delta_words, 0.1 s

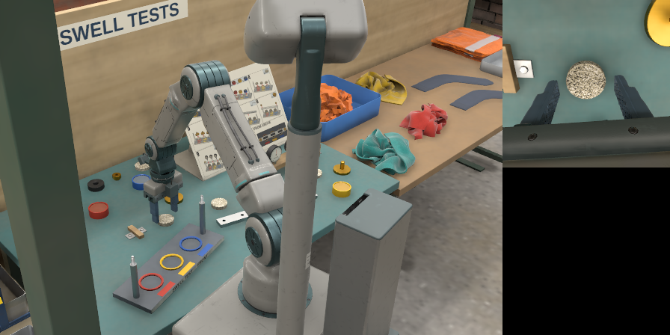R -228 1095 1513, 0 100 0, 63 0 77, 64. Base. Camera 1967, 1 53 85, 100 -2 0

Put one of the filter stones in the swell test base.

R down 15 tipaway 0
